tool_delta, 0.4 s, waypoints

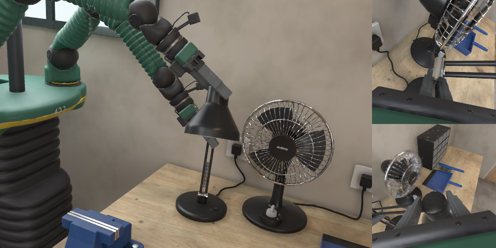R 104 200 874, 77 64 -3, 17 -25 -95, 57. L 125 415 1091, 67 70 -23, -14 -19 -97, 8. Base. Camera 635, 3 31 95, 100 -9 0

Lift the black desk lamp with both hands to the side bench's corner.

R500500498500500500528 L499500498500500500537 B500500500
